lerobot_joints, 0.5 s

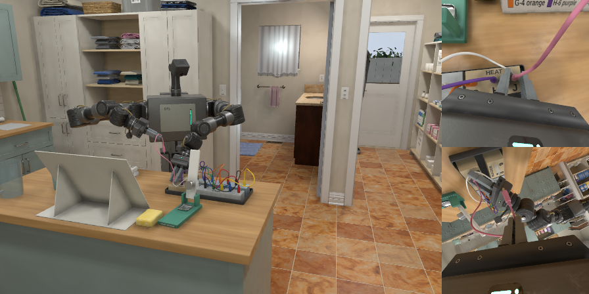R joints 92 50 -75 104 -44 25 -82, 569 -136 253, 17 87 -47, -92 31 23, 3. L joints 94 6 -103 77 -40 -7 109, 667 -78 63, 41 -50 -76, -78 -63 -1, 22. Torso joints 719. Base. Camera 2258 -195 631, -95 20 -25, 21 98 0
{"right_j1.pos": 92.3, "right_j2.pos": 50.3, "right_j3.pos": -75.1, "right_j4.pos": 103.9, "right_j5.pos": -44.3, "right_j6.pos": 25.0, "right_j7.pos": -82.4, "right_grip.pos": 2, "left_j1.pos": 94.3, "left_j2.pos": 6.3, "left_j3.pos": -103.5, "left_j4.pos": 76.7, "left_j5.pos": -40.3, "left_j6.pos": -7.1, "left_j7.pos": 109.2, "left_grip.pos": 20, "t1.pos": 718.5, "forward.pos": 0.0, "left.pos": 0.0, "turn_left.pos": 0.0}

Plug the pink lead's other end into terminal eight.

{"right_j1.pos": 92.3, "right_j2.pos": 50.3, "right_j3.pos": -75.1, "right_j4.pos": 104.0, "right_j5.pos": -44.3, "right_j6.pos": 24.9, "right_j7.pos": -82.4, "right_grip.pos": 3, "left_j1.pos": 95.1, "left_j2.pos": 6.7, "left_j3.pos": -102.9, "left_j4.pos": 77.4, "left_j5.pos": -41.3, "left_j6.pos": -6.8, "left_j7.pos": 109.7, "left_grip.pos": 20, "t1.pos": 718.7, "forward.pos": 0.0, "left.pos": 0.0, "turn_left.pos": 0.0}
